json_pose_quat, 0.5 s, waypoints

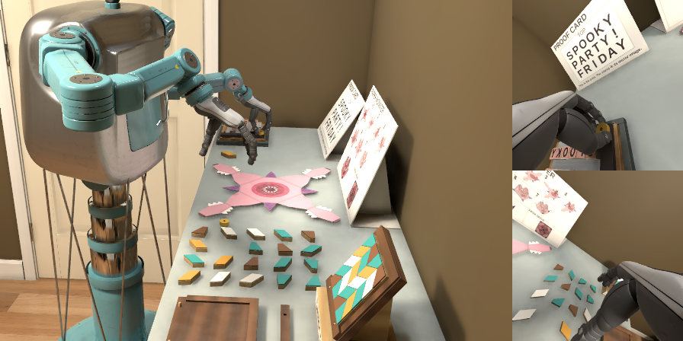R 419 -181 257, 0 0 -100, 100 0 0, 96, tips 15 -12 123, 21 106 124, 4 106 125. L 282 608 52, 0 1 -100, -75 -66 -1, 13, tips 21 -34 123, 24 -64 126, 4 -60 124. Base. Camera 814 -1369 733, -24 89 -38, 96 27 3
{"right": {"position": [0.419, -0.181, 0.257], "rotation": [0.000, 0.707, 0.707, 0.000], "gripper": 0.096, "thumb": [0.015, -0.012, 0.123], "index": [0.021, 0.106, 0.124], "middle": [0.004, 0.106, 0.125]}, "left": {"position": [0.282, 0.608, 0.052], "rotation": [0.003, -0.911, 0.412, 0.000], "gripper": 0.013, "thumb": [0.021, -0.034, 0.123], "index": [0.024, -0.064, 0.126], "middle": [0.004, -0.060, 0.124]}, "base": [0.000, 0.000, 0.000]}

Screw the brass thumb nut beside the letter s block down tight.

{"right": {"position": [0.419, -0.182, 0.257]}, "left": {"position": [0.284, 0.607, 0.052], "rotation": [-0.002, -0.811, 0.585, 0.000], "gripper": 0.000, "thumb": [0.014, -0.063, 0.110], "index": [0.021, -0.045, 0.118], "middle": [0.005, -0.049, 0.119]}}
